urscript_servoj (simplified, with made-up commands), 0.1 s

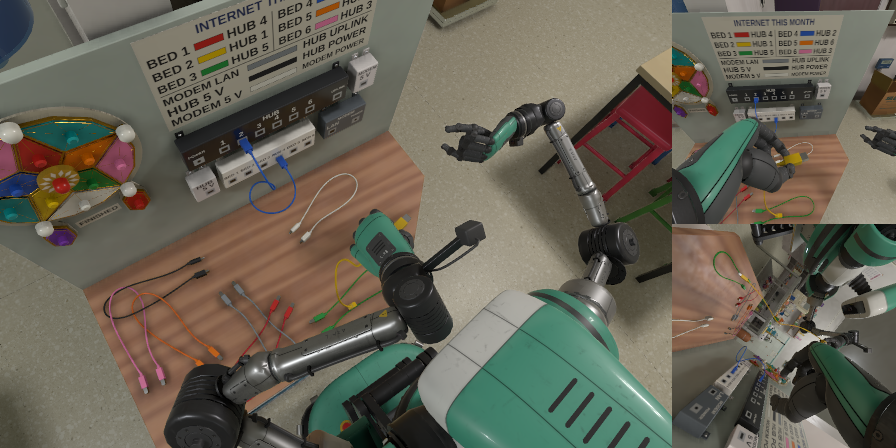R joints 37 72 -5 90 -29 81 23, 515 -311 322, 74 67 -10, -68 73 -7, 17, tips 15 24 124, 15 69 125, 6 43 74, -10 40 66, -22 39 60. L joints 124 33 -54 119 86 -101 113, 374 -16 461, 13 -56 -82, -97 -23 0, 2, tips 16 -35 124, 16 -60 125, 6 -45 63, -10 -42 56, -22 -42 51. Torso joints 191. Base. Camera 237 261 1099, 28 -29 -92, -55 -83 9
right: servoj([0.6470, 1.2500, -0.0874, 1.5733, -0.5000, 1.4167, 0.4023])
right: rq_move(210)
right: set_thumb([0.015, 0.024, 0.124])
right: set_index([0.015, 0.069, 0.125])
right: set_middle([0.006, 0.043, 0.074])
right: set_ring([-0.010, 0.040, 0.066])
right: set_little([-0.022, 0.039, 0.060])
left: servoj([2.1648, 0.5686, -0.9397, 2.0811, 1.5015, -1.7688, 1.9670])
left: rq_move(249)
left: set_thumb([0.016, -0.035, 0.124])
left: set_index([0.016, -0.060, 0.125])
left: set_middle([0.006, -0.045, 0.063])
left: set_ring([-0.010, -0.042, 0.056])
left: set_little([-0.022, -0.042, 0.051])
set_torso([0.191])
set_base([0.000, 0.000, 0.0000])

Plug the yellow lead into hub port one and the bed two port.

right: servoj([0.6471, 1.2492, -0.0885, 1.5726, -0.5008, 1.4172, 0.4018])
right: set_middle([0.006, 0.043, 0.073])
right: set_ring([-0.010, 0.041, 0.065])
right: set_little([-0.021, 0.039, 0.059])
left: servoj([2.3601, 0.5585, -1.0345, 1.9607, 1.5871, -1.7916, 2.0087])
left: rq_move(255)
left: set_thumb([0.018, -0.051, 0.118])
left: set_index([0.019, -0.043, 0.119])
left: set_ring([-0.011, -0.042, 0.056])
left: set_little([-0.021, -0.041, 0.051])
